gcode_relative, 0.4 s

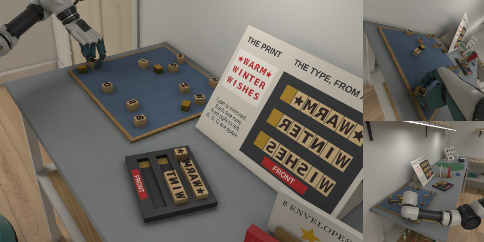R 556 -348 34, 0 0 -100, 2 -100 0, 17, tips 15 32 124, 24 64 125, 6 65 125, -10 40 63, -21 39 57. Base. Camera -333 -1048 635, 74 31 -60, 43 -90 6

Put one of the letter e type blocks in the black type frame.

G91 G1 X-0.1 Y-1.0 Z26.7 A-0.4 B-0.1 C0.6 S2.5
M100 (index) 0.0 -1.6 -0.5
M100 (middle) -0.8 -2.2 -0.3
M100 (ring) 0.4 -0.4 -3.9
M100 (little) -0.5 0.1 -2.2
